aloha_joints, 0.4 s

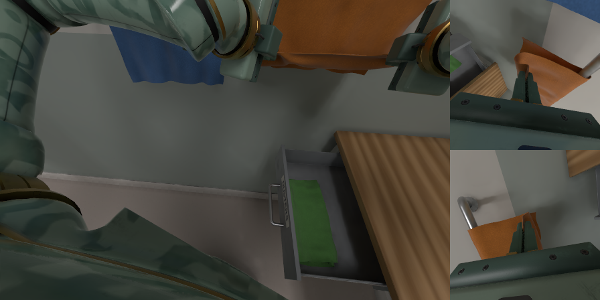R joints 124 37 -99 119 75 -90 18, 589 -115 1141, 87 6 -50, -49 -12 -86, 2. L joints 118 44 -87 136 79 -96 29, 506 103 1141, 84 -22 -50, 52 1 86, 2. Torso joints 275. Base. Head 26 54. Camera 158 32 1300, 52 25 -81, 44 -90 0
[2.052, 0.769, -1.517, 2.371, 1.387, -1.670, 0.511, 0.02, 2.161, 0.639, -1.732, 2.071, 1.317, -1.576, 0.323, 0.02, 0.275, 0.000, 0.000, 0.000, 0.450, 0.949]

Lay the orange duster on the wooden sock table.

[2.187, 0.729, -1.481, 2.212, 1.793, -1.673, 0.416, 0.03, 2.272, 0.603, -1.699, 1.926, 1.725, -1.631, 0.133, 0.03, 0.276, 0.000, 0.000, 0.001, 0.451, 0.949]
